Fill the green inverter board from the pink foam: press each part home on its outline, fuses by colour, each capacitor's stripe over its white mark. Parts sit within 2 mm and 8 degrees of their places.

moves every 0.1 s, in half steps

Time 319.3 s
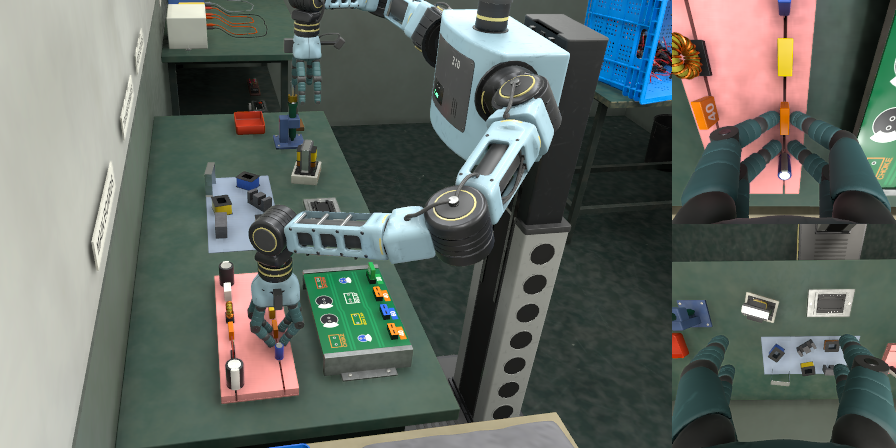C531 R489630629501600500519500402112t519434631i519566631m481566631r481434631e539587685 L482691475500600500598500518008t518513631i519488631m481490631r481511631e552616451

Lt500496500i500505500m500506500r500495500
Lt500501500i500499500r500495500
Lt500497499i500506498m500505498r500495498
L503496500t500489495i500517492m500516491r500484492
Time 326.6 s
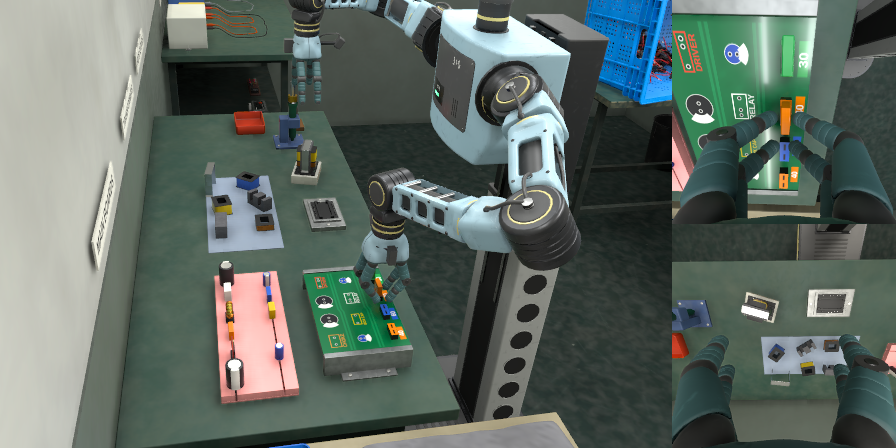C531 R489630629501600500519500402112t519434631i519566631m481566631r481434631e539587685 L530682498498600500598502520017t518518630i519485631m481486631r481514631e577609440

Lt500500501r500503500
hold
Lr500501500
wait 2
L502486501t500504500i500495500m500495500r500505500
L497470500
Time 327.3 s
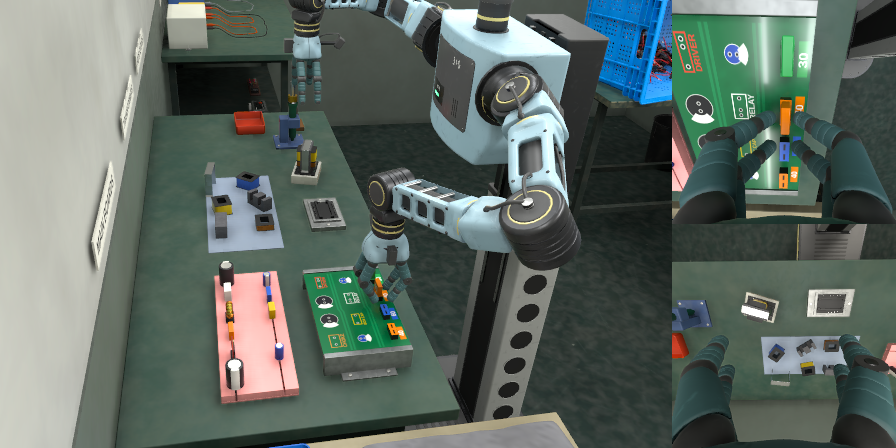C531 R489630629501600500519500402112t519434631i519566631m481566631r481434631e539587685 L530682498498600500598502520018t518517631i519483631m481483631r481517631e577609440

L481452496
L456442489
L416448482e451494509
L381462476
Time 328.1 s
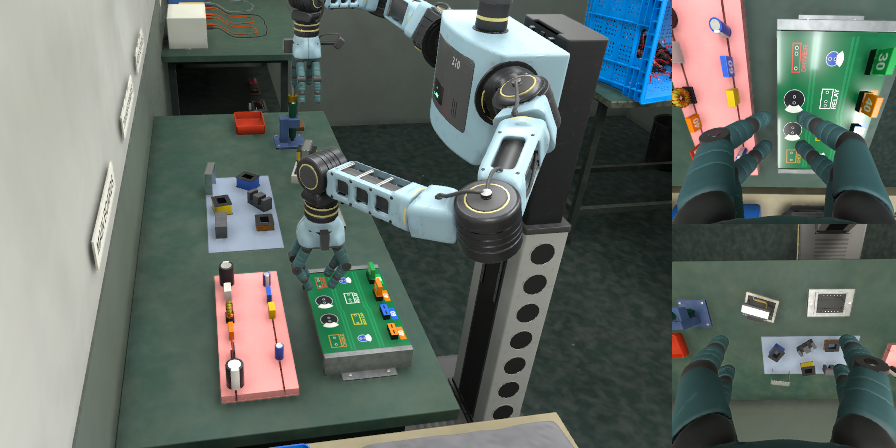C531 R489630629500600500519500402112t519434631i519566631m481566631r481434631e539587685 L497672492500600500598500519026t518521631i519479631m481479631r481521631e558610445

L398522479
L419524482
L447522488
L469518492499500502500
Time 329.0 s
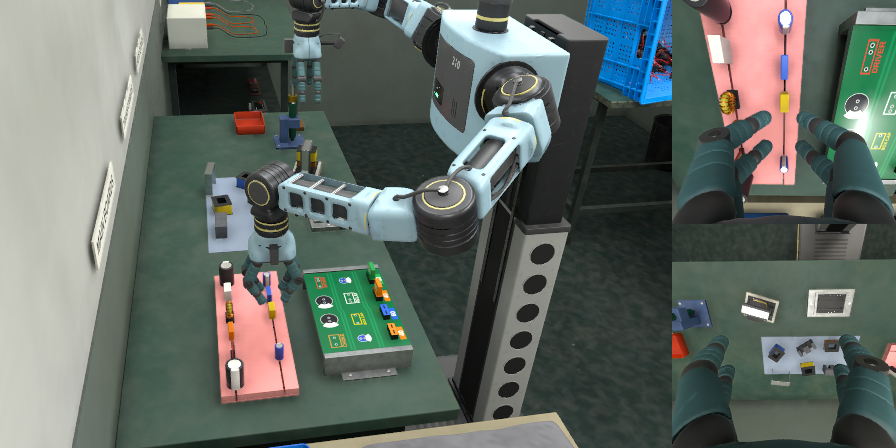C531 R489630629501600500519500402112t519434631i519566631m481566631r481434631e539587685 L479677488500600500598500519026t518521631i519479631m481479631r481521631e547613453

hold
hold
L503506500500498500500
L503516500500496500500
L504528501500496500500
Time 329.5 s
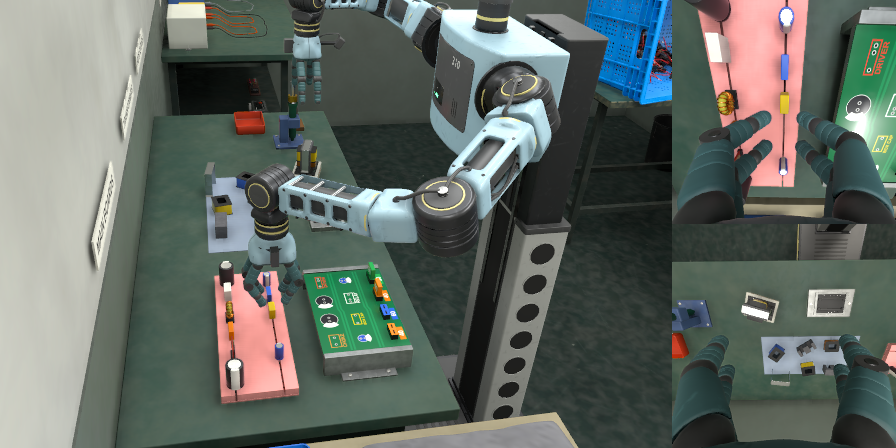C531 R489630629501600500519500402112t519434631i519566631m481566631r481434631e539587685 L479679488500600500598500520026t518521631i519479631m481479631r481521631e547614453

L504538501500496500500
L503544500
L503544500499498502500
L502536501
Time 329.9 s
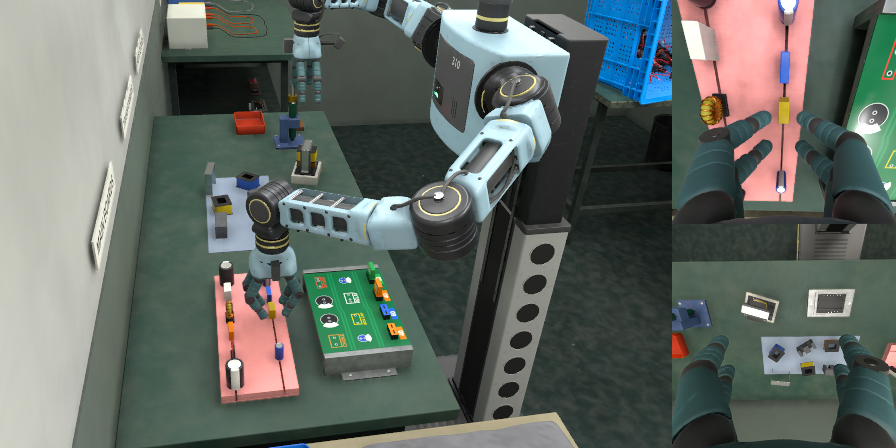C531 R489630629501600500519500402112t519434631i519566631m481566631r481434631e539587685 L479687488500600500598500522026t518521631i519479631m481479631r481521631e547616455

L503526500
L503516500
hold
hold
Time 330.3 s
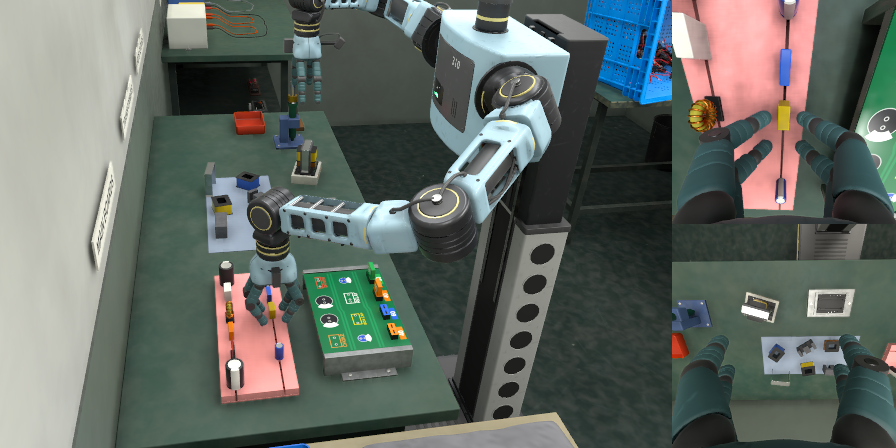C531 R489630629501600500519500402112t519434631i519566631m481566631r481434631e539587685 L479689488500600500598501522026t518521631i519479631m481479631r481521631e547618455

hold
L502502501t500494500i500505500m500506500r500495500
L502504501
L502506501t500494500i500505500m500506500
L501504498t500494500i500505500m500506500r500495500
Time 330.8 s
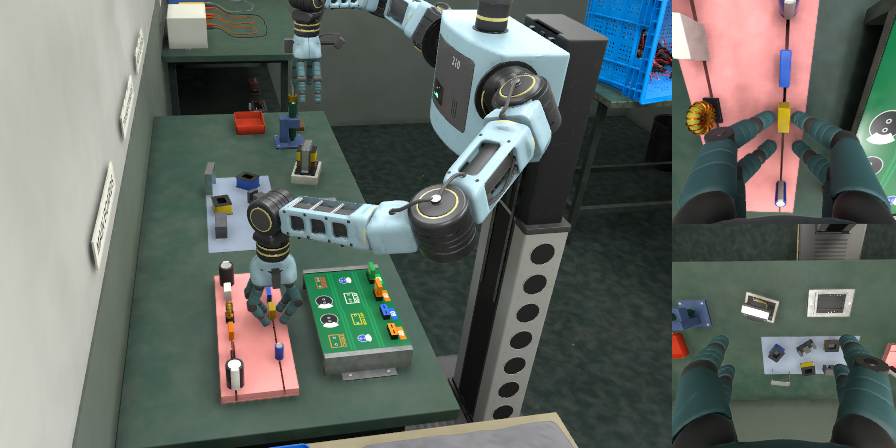C531 R489630629501600500519500402112t519434631i519566631m481566631r481434631e539587685 L479690488500600500598500522015t518515631i519484631m481485631r481517631e547618456

L501502498t500494500i500505500m500506500r500495500
Lt500494500i500505500m500506500r500495500
Lt500499500i500501500m500506500r500495500
Lm500506499r500495500
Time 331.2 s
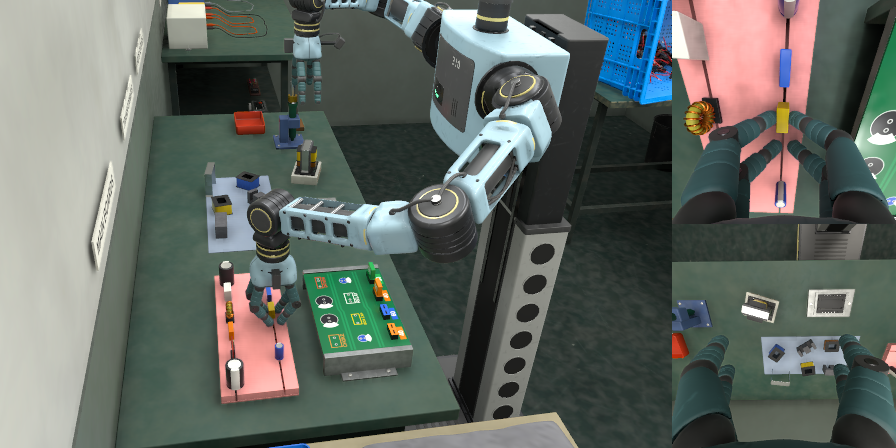C531 R489630629500600500519500402112t519434631i519566631m481566631r481434631e539587685 L479690488500600500598501522010t518511632i519486632m481491631r481511631e547618456

Lm500506500r500495500
Lr500495500
Lr500495500
Lt500491496i500513495m500510494r500490495
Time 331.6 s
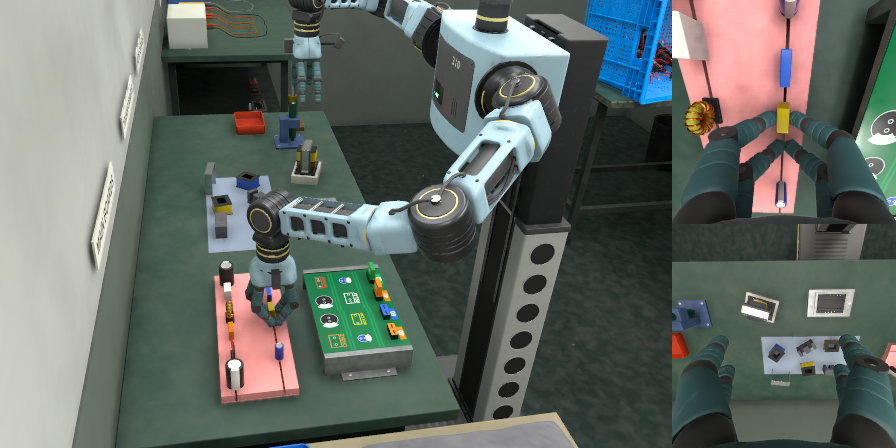C531 R489630629501600500519500402112t519434631i519566631m481566631r481434631e539587685 L479691488500600500598501522010t518512632i519486632m481494632r481508632e547618456

L503496500t500483492i500523489m500521487r500480488
L503492500t500479488i500531482m500528480r500472481
L503482500t500480489r500473482
L503474500
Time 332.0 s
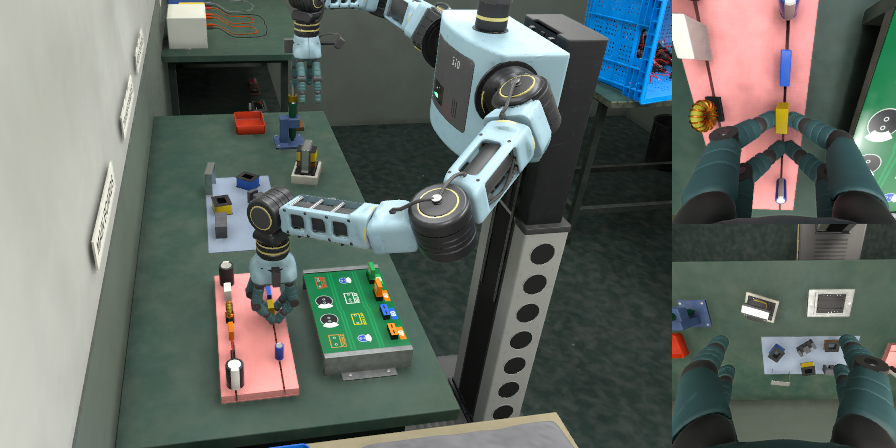C531 R489630629501600500519500402112t519434631i519566631m481566631r481434631e539587685 L479689488499600500598501522006t518509630i519487631m481496630r481506630e547618455

L503472500t501482491m500526482
L503474500
hold
hold
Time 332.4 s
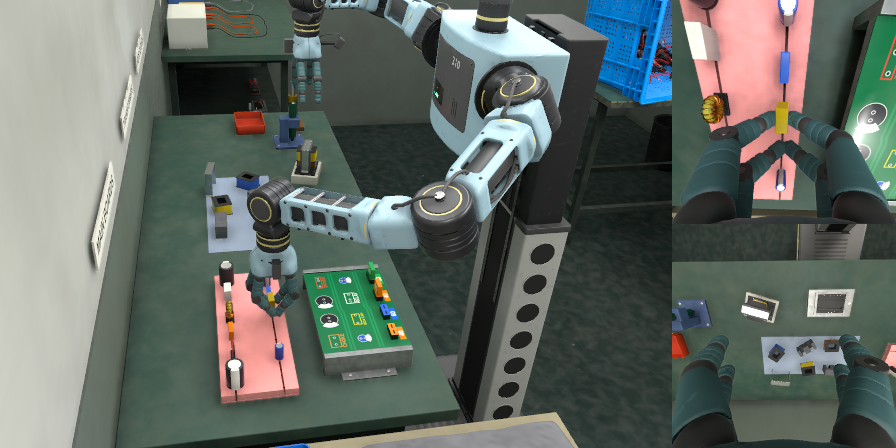C531 R489630629501600500519500402112t519434631i519566631m481566631r481434631e539587685 L480685488499600500598501522006t519509630i519487631m481496630r481506630e547616454

hold
L500498500
hold
L503498500
L511492498
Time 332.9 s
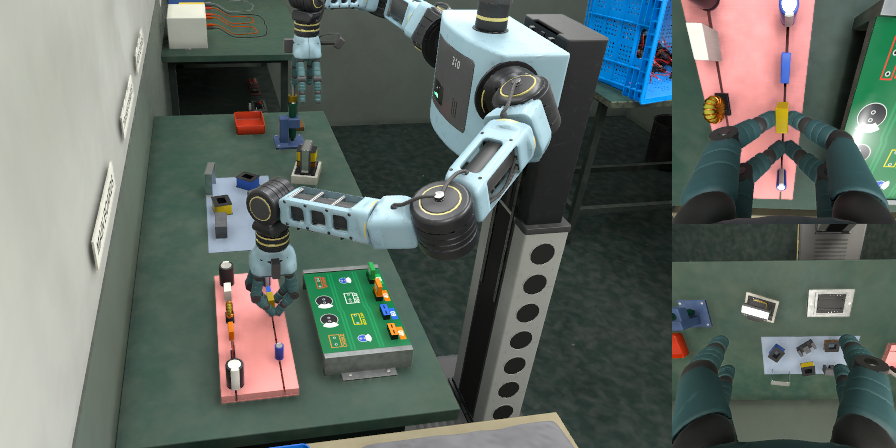C531 R489630629501600500519500402112t519434631i519566631m481566631r481434631e539587685 L479685488500600500598501522006t519509630i519487631m481496630r481506630e547616454

L525488496
L550484490
L579482484499502502500
L608484476500502503500
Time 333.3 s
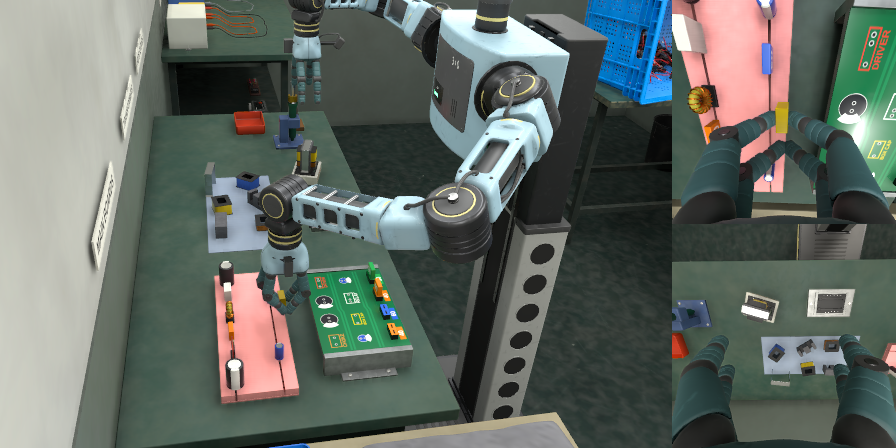C531 R489631629501600500519500402112t519434631i519566631m481566631r481434631e539587685 L487682487499600499598501521006t519509630i519487631m481496630r481506630e553614450

L628488473500504503500
L632492474
L622498476499502502500
L602502481t499482491i501531482
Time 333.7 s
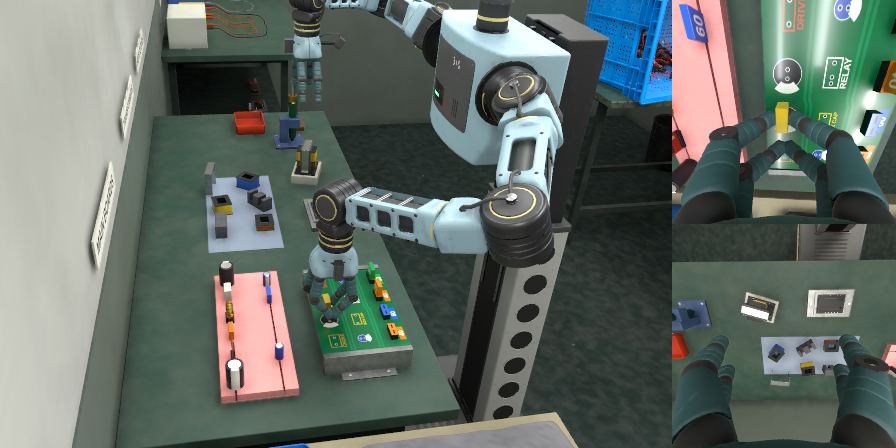C531 R489630629501600500519500402112t519434631i519566631m481566631r481434631e539587685 L508681482496600499598504520006t519509630i519487631m481496630r481506630e571608440

L581506485500502500500
L556508489
L535510494
L518508496
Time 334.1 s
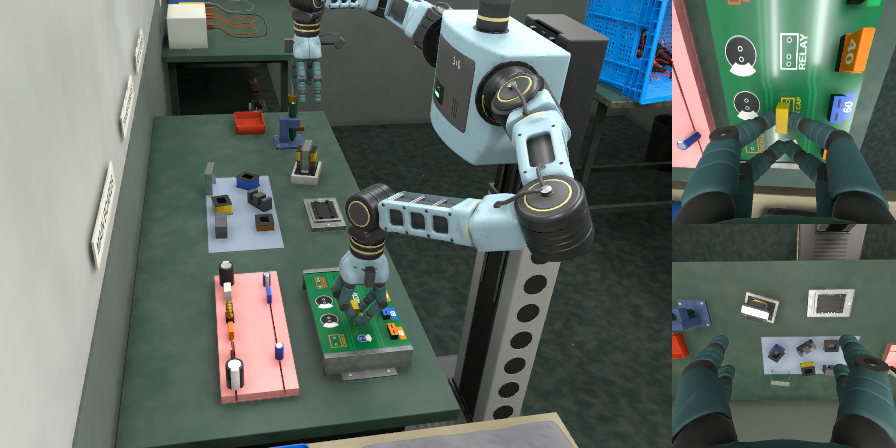C531 R489630629501600500519500402112t519434631i519566631m481566631r481434631e539587685 L519682480496600499598505519006t518509630i519487631m481496630r481506630e581604438

hold
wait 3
Li501531481
hold
hold
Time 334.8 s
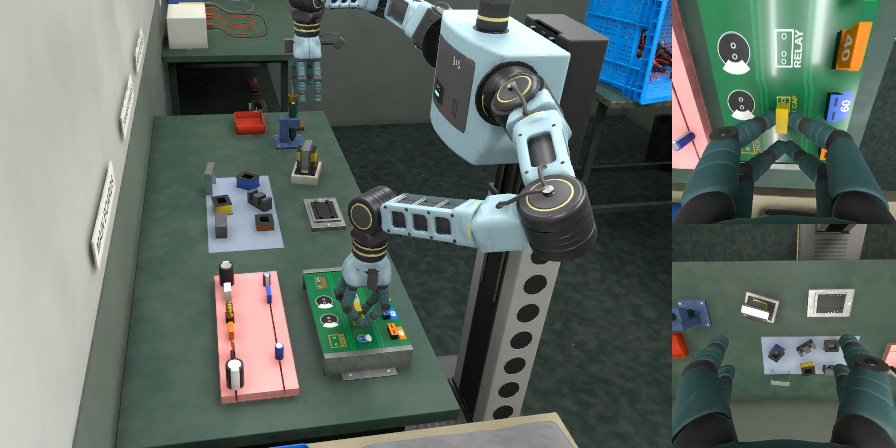C531 R489630629500600500519500402112t519434631i519566631m481566631r481434631e539587685 L520683480496600499598504519006t518509630i519487631m481496630r481506630e581603438

L502502501
L502504501499498502500
L502508501
L502510501
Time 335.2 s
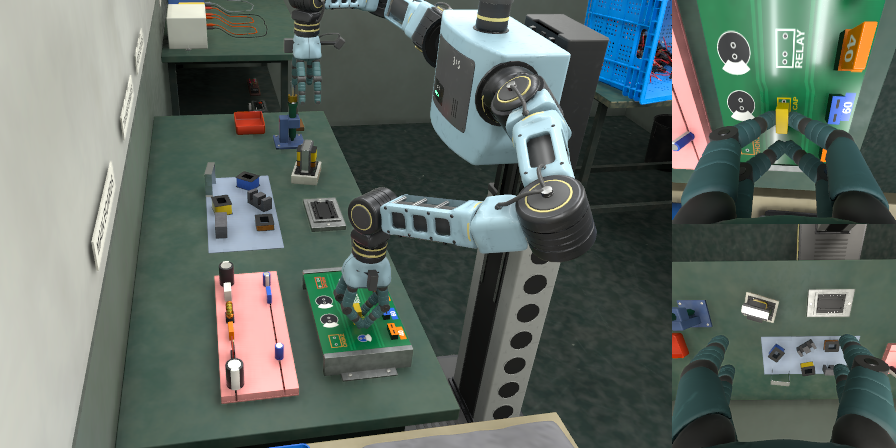C531 R489630629500600500519500402112t519434631i519566631m481566631r481434631e539587685 L520684480496600498598505520006t518509630i519487631m481496630r481506630e581604438

L503510500
L503512500
L503512500
L503512500
hold
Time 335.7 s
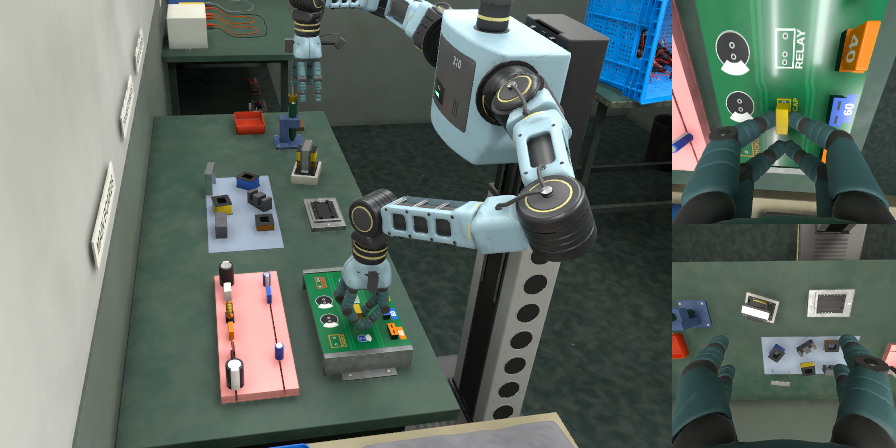C531 R489630629500600500519500402112t519434631i519566631m481566631r481434631e539587685 L520684480495600499598505520005t518509630i519488631m481496630r481506630e581604438

hold
L503514500
L503516500
L503518500
L503518500t501481490i500529483
hold
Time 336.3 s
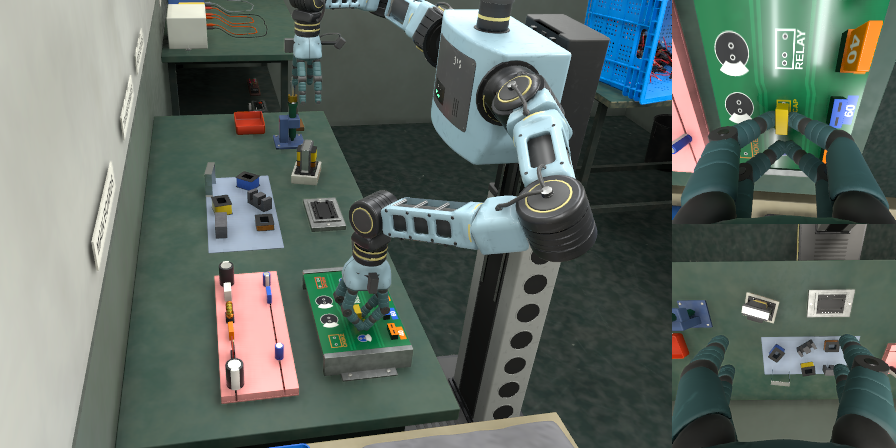C531 R489630629500600500519500402112t519434631i519566631m481566631r481434631e539587685 L520685480495600499598505520005t518509630i519487631m481496630r481506630e581604438

hold
L501518498
L501520498
L501522498
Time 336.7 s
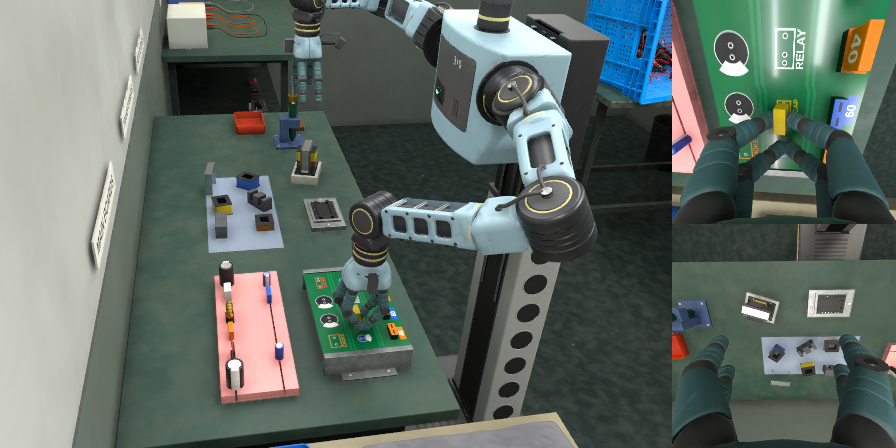C531 R489630629500600500519500402112t519434631i519566631m481566631r481434631e539587685 L520685480495600499598505520005t519507629i519486631m481496630r481506630e581604438

L503524500
hold
L502524497
hold
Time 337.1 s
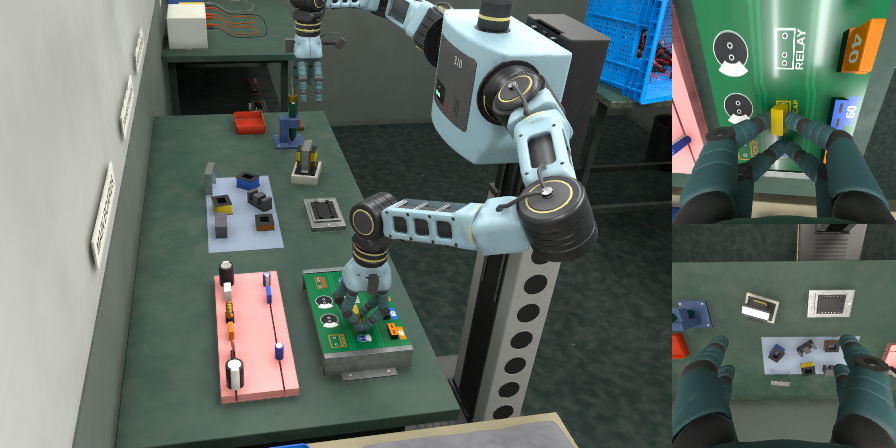C531 R489630629500600500519500402112t519434631i519566631m481566631r481434631e539587685 L520686480494600500598506520005t519506628i519485631m481496630r481506630e581604438

L501522498
L503514500
L504506498
hold
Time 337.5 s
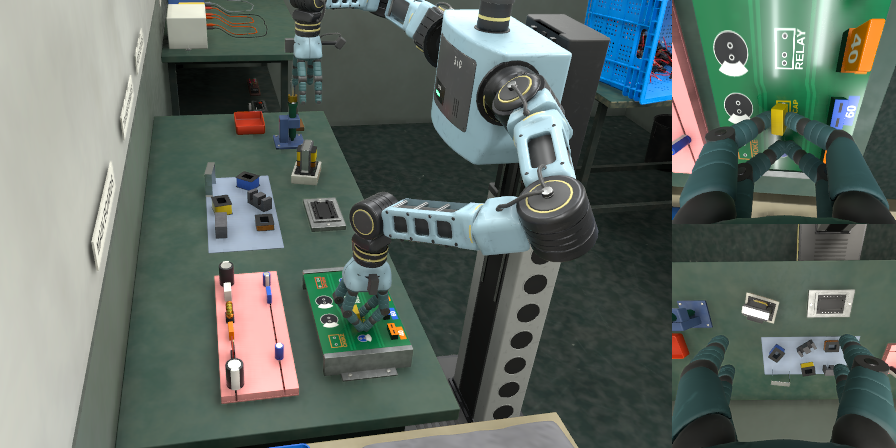C531 R489630629500600500519500402112t519434631i519566631m481566631r481434631e539587685 L520685480494600499598506520005t519506628i519485631m481496630r481506630e581604438

hold
L503508500
hold
hold
L503506500
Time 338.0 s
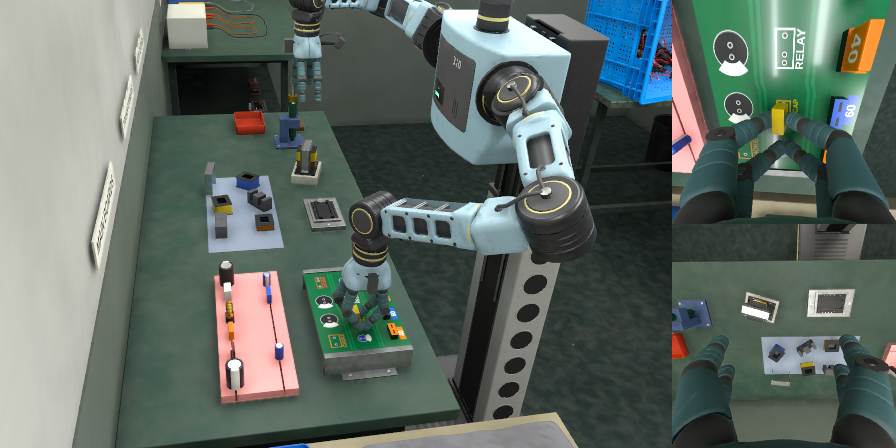C531 R489630629500600500519500402112t519434631i519566631m481566631r481434631e539587685 L520685480495600499598505520006t519507628i519485631m481496630r481506630e581604438

L503504500
L503502500
L503498500
L503494500
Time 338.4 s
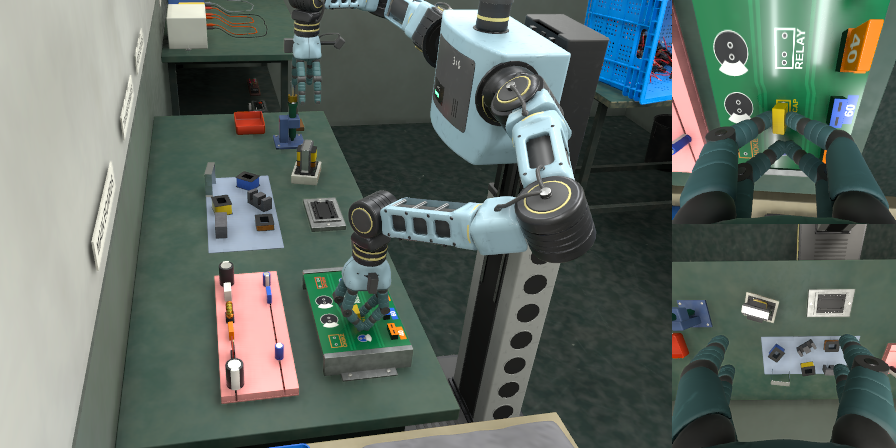C531 R489630629501600500519500402112t519434631i519566631m481566631r481434631e539587685 L520685480495600499598505520006t519507629i519485631m481496630r481506630e581604438

L503492500
L503488500
L503488500
L503492500
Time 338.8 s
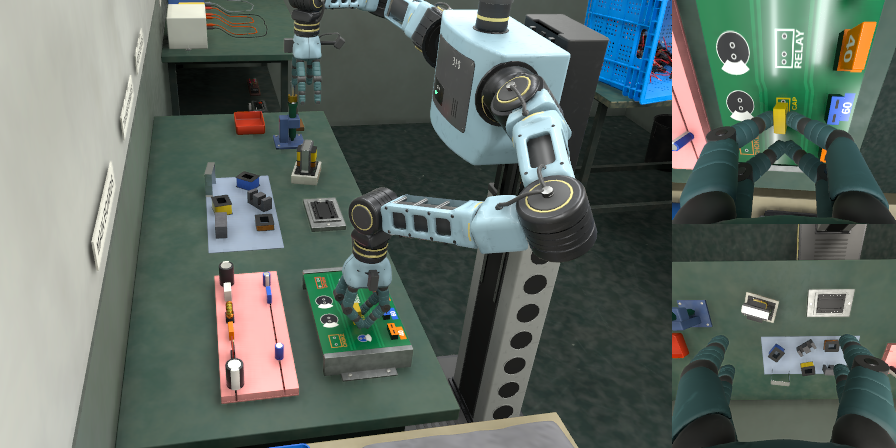C531 R489630629500600500519500402112t519434631i519566631m481566631r481434631e539587685 L520683480496600498598505520006t519507629i519486631m481496630r481506630e581604438

L500494500
L500496500
hold
hold
Lt500482490i500530484
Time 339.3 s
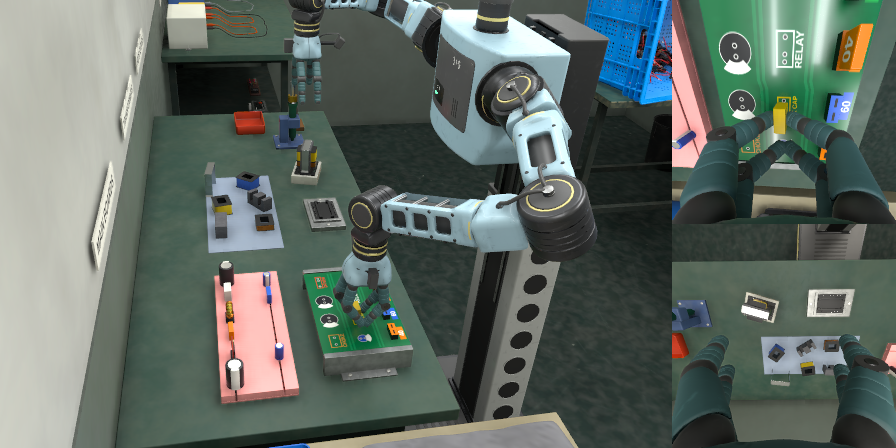C531 R489630629501600500519500402112t519434631i519566631m481566631r481434631e539587685 L520683480496600498598505520006t519507629i519486631m481496630r481506630e581604438

hold
hold
L506504499498500509500
L507506500496502515500
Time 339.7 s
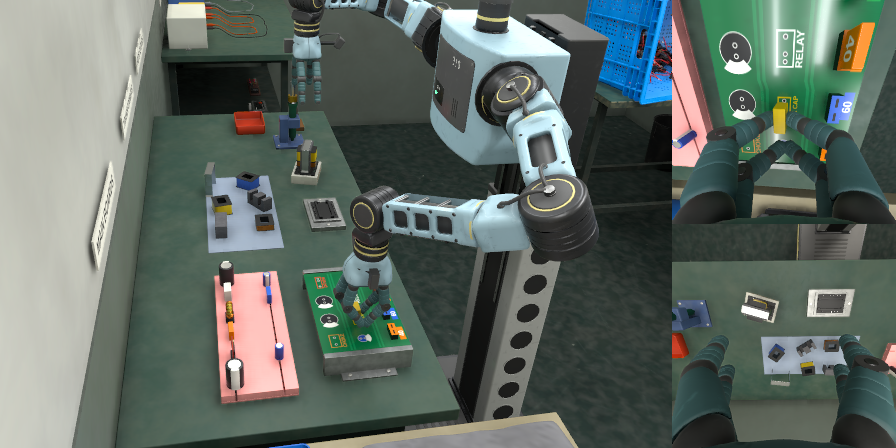C531 R489630629501600500519500402112t519434631i519566631m481566631r481434631e539587685 L520683480493600498598507520006t519507629i519486631m481496630r481506630e582603438

L507508500496502515500
L504508501
L503510500
L503510500
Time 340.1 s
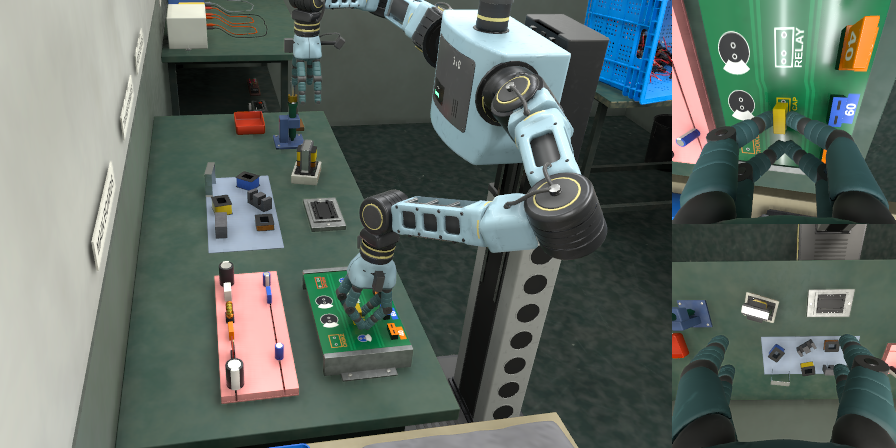C531 R489630629500600500519500402112t519434631i519566631m481566631r481434631e539587685 L521684480488599497597513519006t519507629i519486631m481496630r481506630e584603438

L503510500
L503512500
L501512498
L501512498
